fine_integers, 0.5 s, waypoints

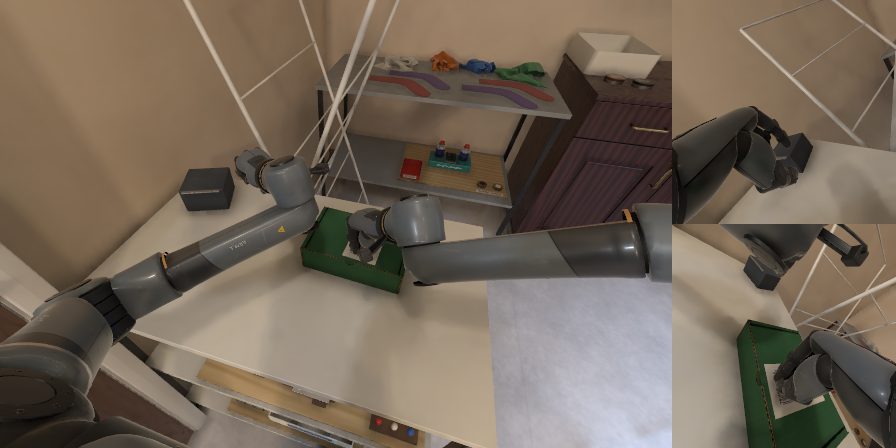R 548 100 883, 6 6 -100, 68 72 8, 0, tips 15 43 122, 24 51 124, 6 51 124, -13 52 121. L 618 365 961, 30 39 -87, -45 -75 -49, 17, tips 17 -23 123, 26 -69 125, 6 -44 75, -13 -41 66. Base. Head 17 45. Camera 128 24 1383, 68 21 -70, 29 -96 0
54830,9954,88327,11460,28818,1186,0,1539,4252,12212,2382,5096,12449,560,5073,12425,-1299,5189,12134,61773,36520,96145,-25565,7225,-2624,1698,1656,-2315,12348,2554,-6930,12520,560,-4395,7480,-1315,-4064,6619,0,0,0,2988,7817

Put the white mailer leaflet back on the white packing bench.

54607,4502,91561,11472,28884,1109,2754,1716,2281,12351,2507,6758,12549,560,6635,12443,-1435,6675,12025,61851,36470,96100,-25547,7225,-2651,1649,1661,-2318,12346,2578,-6932,12519,560,-4400,7430,-1323,-4063,6629,-2,1,-6,2986,7818
